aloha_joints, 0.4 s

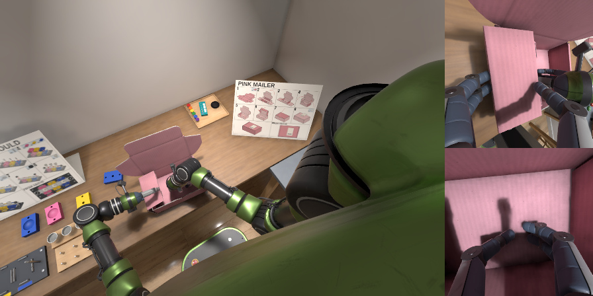R joints -24 -4 92 29 -64 109, 446 -23 19, 17 -8 -98, -11 -99 6, 15, tips 0 -15 143, 12 15 145, -12 20 145. L joints 11 -5 92 74 -99 61, 456 103 100, 26 -58 -77, -28 -81 51, 69, tips 0 33 145, 12 -54 146, -12 -52 147. Torso joints 726. Base. Camera 86 -33 915, 42 -26 -87, -52 -85 0
[0.199, -0.087, 1.608, 1.290, -1.733, 1.073, 0.55, 0.000, 0.033, 0.145, 0.012, -0.054, 0.146, -0.012, -0.052, 0.147, -0.426, -0.073, 1.612, 0.515, -1.109, 1.905, 0.12, 0.000, -0.015, 0.143, 0.012, 0.015, 0.145, -0.012, 0.020, 0.145, 0.726, 0.000, 0.000, 0.000]

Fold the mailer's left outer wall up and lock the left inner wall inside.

[0.169, -0.107, 1.650, 1.218, -1.667, 1.092, 0.39, 0.000, 0.003, 0.135, 0.012, -0.023, 0.144, -0.012, -0.025, 0.145, -0.424, -0.074, 1.591, 0.517, -1.094, 1.894, 0.14, 0.000, -0.018, 0.145, 0.012, 0.016, 0.145, -0.012, 0.018, 0.146, 0.725, 0.000, 0.000, 0.000]
